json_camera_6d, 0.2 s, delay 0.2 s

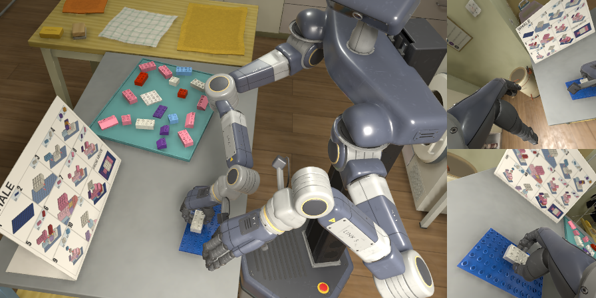R -75 207 1168, -5 67 74, -98 -18 10, 25, tips 15 25 124, 23 66 125, 7 66 124, -10 43 56, -22 42 51. L 27 209 830, -5 67 74, 99 -7 12, 96, tips 15 12 123, 21 -106 124, 4 -106 125, -13 -107 122, -28 -104 102. Base. Camera 1034, 5 -67 -74
{"right": {"position": [-0.075, 0.207, 1.168], "rotation": [-0.205, 0.717, -0.666, -0.977, -0.184, 0.103], "gripper": 0.025, "thumb": [0.015, 0.025, 0.124], "index": [0.023, 0.066, 0.125], "middle": [0.007, 0.066, 0.124], "ring": [-0.010, 0.043, 0.056], "little": [-0.022, 0.042, 0.051]}, "left": {"position": [0.027, 0.209, 0.830], "rotation": [-0.134, -0.742, 0.657, 0.990, -0.069, 0.124], "gripper": 0.096, "thumb": [0.015, 0.012, 0.123], "index": [0.021, -0.106, 0.124], "middle": [0.004, -0.106, 0.125], "ring": [-0.013, -0.107, 0.122], "little": [-0.028, -0.104, 0.102]}, "base": [0.000, 0.000, 0.000]}

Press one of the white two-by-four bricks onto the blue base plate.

{"right": {"position": [-0.075, 0.206, 1.167], "rotation": [-0.203, 0.720, -0.664, -0.978, -0.180, 0.103], "gripper": 0.027, "thumb": [0.015, 0.023, 0.124], "index": [0.023, 0.067, 0.125], "middle": [0.007, 0.067, 0.125], "ring": [-0.010, 0.043, 0.056], "little": [-0.022, 0.042, 0.051]}, "left": {"position": [0.027, 0.208, 0.829], "rotation": [-0.135, -0.741, 0.657, 0.990, -0.069, 0.125], "gripper": 0.096, "thumb": [0.015, 0.012, 0.123], "index": [0.021, -0.106, 0.124], "middle": [0.004, -0.106, 0.125], "ring": [-0.013, -0.107, 0.122], "little": [-0.028, -0.104, 0.102]}, "base": [0.000, 0.000, 0.000]}
